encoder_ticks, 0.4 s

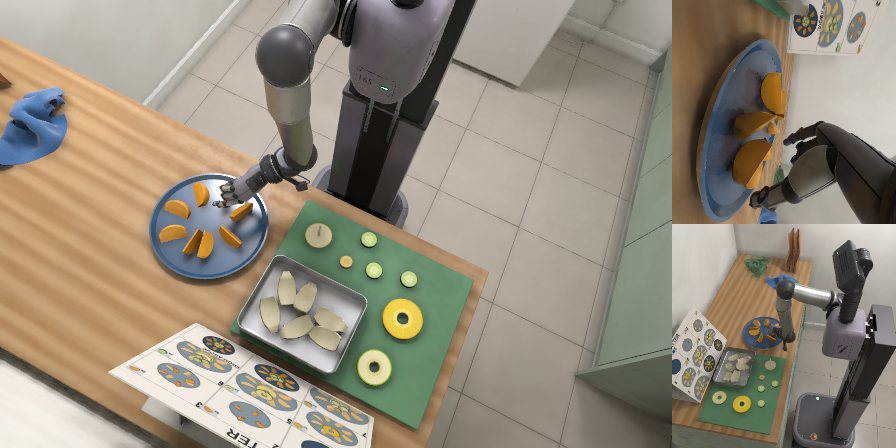R joints 118 -11 12 127 59 74 -49, 406 -209 62, 5 -75 -66, 98 -8 16, 48, tips 13 -2 105, 13 81 105, 5 37 62, -8 34 55. Torso joints 828. Base. Camera 800 160 1016, -42 -11 -90, -44 89 10
3389,1927,2185,3491,2719,2889,1492,48,13,-2,105,13,81,105,5,37,62,-8,34,55,828,0,0,2048

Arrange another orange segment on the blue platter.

3306,1948,2179,3445,2685,2935,1509,49,13,-2,104,13,81,105,5,36,61,-8,34,55,829,0,0,2048
